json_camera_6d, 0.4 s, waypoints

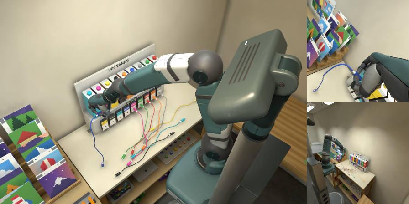R -243 55 1106, -7 69 73, -88 -38 28, 2, tips 18 33 107, 19 54 110, 6 46 62. Base. Camera 1197, 1 -68 -74
{"arm": {"position": [-0.243, 0.055, 1.106], "rotation": [-0.468, 0.619, -0.631, -0.881, -0.384, 0.277], "gripper": 0.002, "thumb": [0.018, 0.033, 0.107], "index": [0.019, 0.054, 0.110], "middle": [0.006, 0.046, 0.062]}, "base": [0.000, 0.000, 0.000]}

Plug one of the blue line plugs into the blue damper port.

{"arm": {"position": [-0.177, 0.051, 1.168], "rotation": [-0.587, 0.564, -0.581, -0.806, -0.471, 0.359], "gripper": 0.000, "thumb": [0.019, 0.045, 0.100], "index": [0.023, 0.037, 0.098], "middle": [0.006, 0.046, 0.061]}, "base": [0.000, 0.000, 0.000]}
